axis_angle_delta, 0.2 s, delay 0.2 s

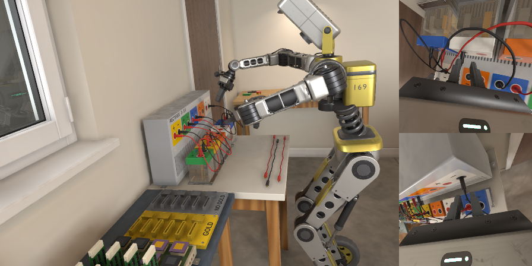R 595 -288 236, 43 36 -83, -4 -91 -41, 22. L 506 -121 154, 80 -39 -46, 45 89 3, 22. Base. Camera 144 1418 579, 31 -91 -29, -95 -29 -11

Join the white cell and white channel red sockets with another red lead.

right position: -5.7 -0.4 1.3; rotation: -0.22 0.23 -0.95 14.6
left position: -4.6 6.0 1.1; rotation: 0.74 0.48 -0.46 16.8
base: 0.0 0.0 0.0
